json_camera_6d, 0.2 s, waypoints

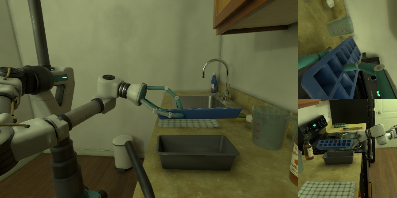R 117 27 540, 95 27 -17, -1 -51 -86, 66, tips 0 -52 201, -6 -2 192, -51 32 201. Base. Camera 337, -5 -97 -22
{"arm": {"position": [0.117, 0.027, 0.540], "rotation": [0.324, -0.814, 0.481, -0.008, -0.511, -0.859], "gripper": 0.066, "thumb": [0.000, -0.052, 0.201], "index": [-0.006, -0.002, 0.192], "middle": [-0.051, 0.032, 0.201]}, "base": [0.000, 0.000, 0.000]}

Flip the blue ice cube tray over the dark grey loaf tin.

{"arm": {"position": [0.109, 0.038, 0.491], "rotation": [0.345, -0.725, 0.596, 0.005, -0.634, -0.773], "gripper": 0.051, "thumb": [0.000, -0.032, 0.199], "index": [-0.018, -0.011, 0.184], "middle": [-0.029, 0.017, 0.200]}, "base": [0.000, 0.000, 0.000]}
